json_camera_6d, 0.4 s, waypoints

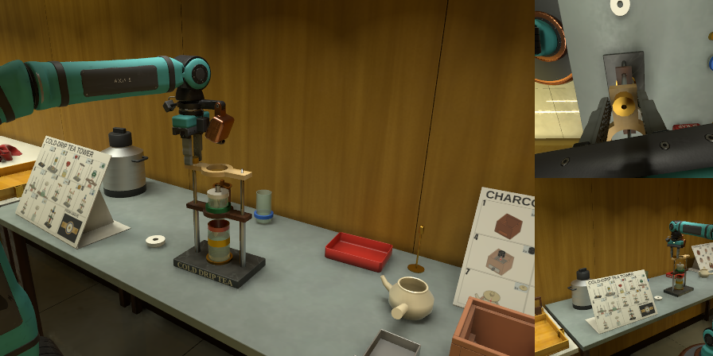R -199 -52 1111, -2 95 32, 38 -29 88, 36. Base. Camera 610, 1 -95 -32
{"arm": {"position": [-0.199, -0.052, 1.111], "rotation": [-0.926, -0.134, 0.354, 0.378, -0.287, 0.880], "gripper": 0.036}, "base": [0.000, 0.000, 0.000]}

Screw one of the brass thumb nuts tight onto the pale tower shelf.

{"arm": {"position": [-0.199, -0.052, 1.111], "rotation": [-0.816, 0.176, -0.551, -0.578, -0.266, 0.771], "gripper": 0.036}, "base": [0.000, 0.000, 0.000]}
